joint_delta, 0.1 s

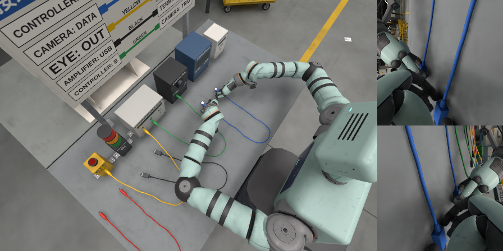R joints 50 67 -35 112 91 -55 -37, 562 -197 1, 57 -3 -82, 5 100 0, 18, tips 14 18 90, 14 61 91, 6 36 62. L joints 84 31 -67 94 68 -56 -3, 567 -88 0, 57 -2 -82, 4 100 0, 17, tips 14 -18 90, 14 -60 91, 5 -36 62. Torso joints 165. Base. Camera 377 329 821, 22 -32 -92, -79 -61 2

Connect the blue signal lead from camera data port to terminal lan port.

R499500500499501500498498t500503500i500498500m500500500 L500499499499500500499499t500498500i501502501m500500500 B500500500
